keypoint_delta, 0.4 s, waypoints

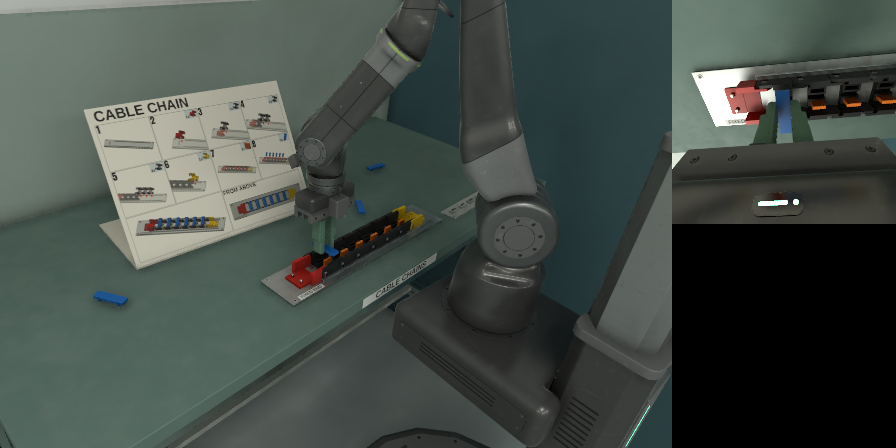R 18 535 809, 4 100 -3, 70 0 72, 15. Base. Camera 593, 4 52 86, 100 -8 0

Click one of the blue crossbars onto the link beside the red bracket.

R500506501510499510489499489 B500500500
